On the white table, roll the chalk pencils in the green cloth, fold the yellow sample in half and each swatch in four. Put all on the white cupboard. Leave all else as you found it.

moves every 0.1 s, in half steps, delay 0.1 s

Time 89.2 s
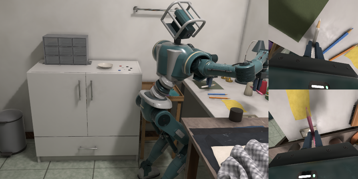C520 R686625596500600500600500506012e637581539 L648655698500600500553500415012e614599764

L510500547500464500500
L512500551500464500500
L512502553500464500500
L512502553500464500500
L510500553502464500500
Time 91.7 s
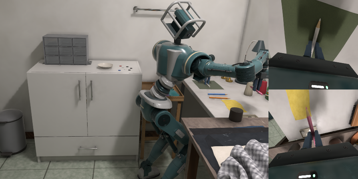C520 R686625596500600500600500506012e637581539 L655663735500600500600500507012e594602779

L500500500500500500512
hold
hold
hold
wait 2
L500490500
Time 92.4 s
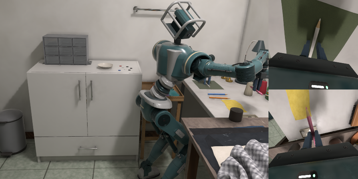C520 R686625596500600500600500506012e637581539 L655663735500600500600500507024e594602779

L500480498
L500472498
L502468496
L502472496
L501478494500502502500
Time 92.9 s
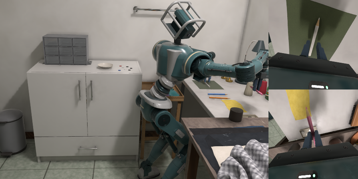C520 R686625596500600500600500506012e637581539 L655657735500600500600500507024e595600779

L501488490500516500500
L500496484500530500500
L501500476500538500500
L504500467500538500503
L503500459500538500500
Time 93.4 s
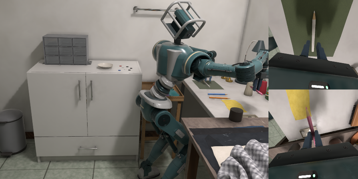C520 R686625596500600500600500506012e637581539 L655655730500600500599500484024e597599778

L505500455500538500500
L506500449500538500500
L506500445500536500500
L505500441500536500500
L507500437500538500500
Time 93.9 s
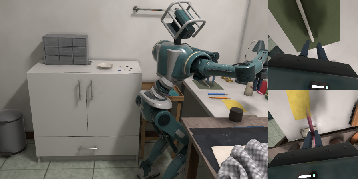C520 R686625596500600500600500506012e637581539 L657655717500600500587500451027e605599772

L506500435500538500500e538496465
L506500435500538500500e538492463
L507500437500536498500
L507500439500536500500
L507500441498538500500
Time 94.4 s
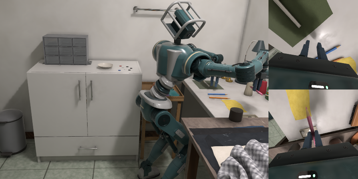C520 R686625596500600500600500506012e637581539 L659655699500600501564500423027e616598762

L505500443498538500503
L504500447500536500500
L504500451500536500500
L505500459500538498500
L504500465500538498500
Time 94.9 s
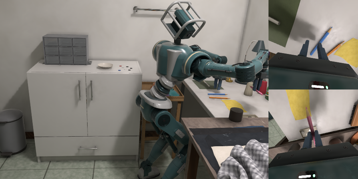C520 R686625596500600500600500506012e637581539 L660655684500600500533500406030e624598750

L501500476500538500500
L500500484500534500500
L501504490500520500500
L501512494
L502520496
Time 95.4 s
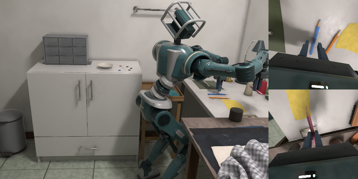C520 R686625596500600500600500506012e637581539 L661655679500600500506500400030e626598745

L500524496500500500497
L500526498
L500526498
L500522498
L500514498
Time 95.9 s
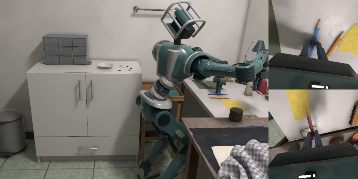C520 R686625596500600500600500506012e637581539 L660662678500600500506500400027e627602744

L500506500
hold
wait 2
L500500500500500500496
hold
hold
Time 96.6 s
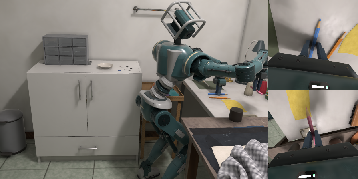C520 R686625596500600500600500506012e637581539 L660663678500600500506500400026e627603744

L502500500500500500496
hold
L500500500500500500496
hold
L500500500500500500496
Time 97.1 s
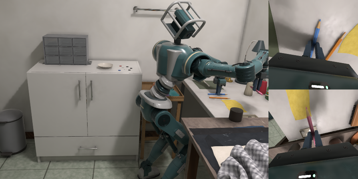C520 R686625596500600500600500506012e637581539 L661663678500600500506500400015e627603744

hold
L500500500500500500497
hold
L500500500500500500497
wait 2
L500492500
L498482502
L499470506
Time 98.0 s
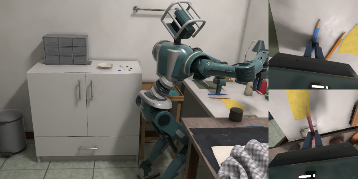C520 R686625596500600500600500506012e637581539 L661663678500600500506500400012e627602744

L499466508
L499470510
L499478512500498500500
L500488516500484500500
L498496518500470500500
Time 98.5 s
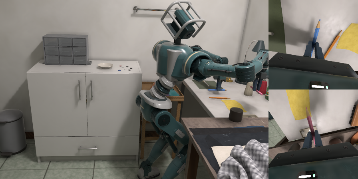C520 R686625596500600500600500506012e637581539 L660655680500600500506500400012e626598746

L497500525500464500500
L494500533500462500500
L493500541500462500500
L493500545500462502500
L492502551498462502500
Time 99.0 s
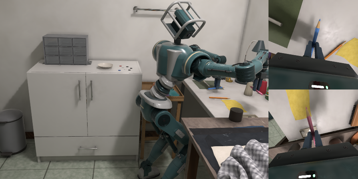C520 R686625596500600500600500506012e637581539 L659655688500600500538500408012e622598753

L490502554500462500500
L491500557500462500500
L491498559500464500500
L491500561500464500500
L489500562500462500500
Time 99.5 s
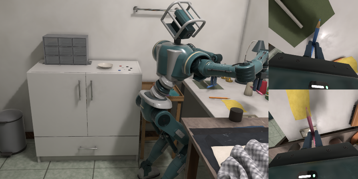C520 R686625596500600500600500506012e637581539 L657655704500600500568500427012e613599764

L489500560500462502500
L491500557500464502500
L491500557502464500500
L491500556502462500500
L492500549500462500500
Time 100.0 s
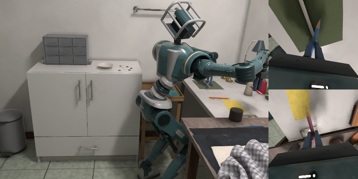C520 R686625596500600500600500506012e637581539 L654655720500600500590500456012e603599774

L493500543500462500500
L495500539500462500500
L496500533500464500500
L497500525500464500500
L498502518500466500500
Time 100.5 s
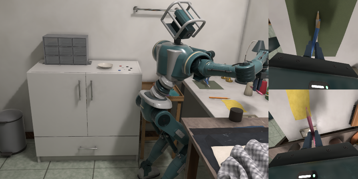C520 R686625596500600500600500506012e637581539 L652655732500600500600500490012e595599779

L499506510500478500500
L499512506
L499518506
L499522506
L500520502
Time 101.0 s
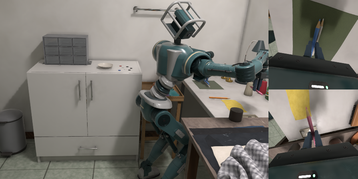C520 R686625596500600500600500506012e637581539 L652657735500600500600500508012e592600780

L500514500
L500508500
hold
hold
hold
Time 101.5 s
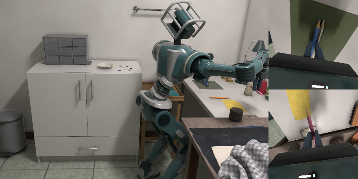C520 R686625596500600500600500506012e637581539 L652661735500600500600500507012e592601780

L500500500500500500508
hold
hold
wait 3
L500492500
L498486500
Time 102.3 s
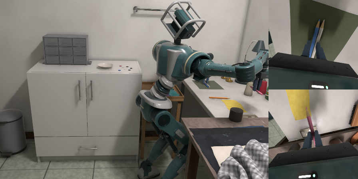C520 R686625596500600500600500506012e637581539 L652661735500600500600500507020e592601780

L496478500
L494472501
L494470499e498478502
L492472499500500500503e496482502
L484476504e489490505
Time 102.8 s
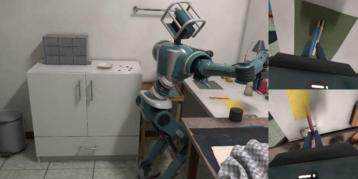C520 R686625596500600500600500506012e637581539 L651654735500600500600500507020e591598781

L475480509e481490508
L464480516
L452480522500500502505
L439480529
L434480534500500500500
